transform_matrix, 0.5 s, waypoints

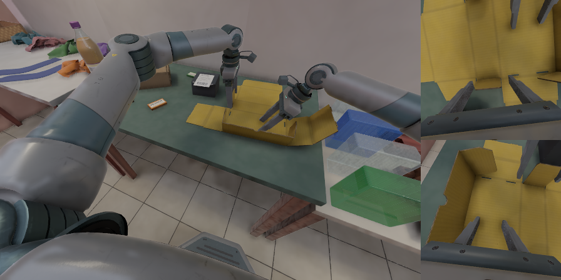R 645 -55 18, 0 44 -90, 100 1 0, 64. L 766 107 46, 9 -12 -99, -100 -1 -9, 102. Base. Head 17 49. Camera 127 23 464, 62 19 -76, 30 -96 0
right matrix: -0.008 1.000 -0.002 0.645 0.900 0.008 0.436 -0.055 0.436 0.002 -0.900 0.018; gripper: 0.064
left matrix: -0.001 -0.996 0.091 0.766 -0.992 -0.010 -0.124 0.107 0.125 -0.090 -0.988 0.046; gripper: 0.102
base: 0.000 0.000 0.000
head: 0.301 0.859

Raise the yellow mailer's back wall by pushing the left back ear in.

right matrix: -0.015 1.000 -0.011 0.643 0.906 0.018 0.423 -0.054 0.423 -0.003 -0.906 -0.001
left matrix: -0.011 -0.997 0.071 0.746 -0.993 0.003 -0.122 0.103 0.121 -0.072 -0.990 0.054
base: 0.000 0.000 -0.001
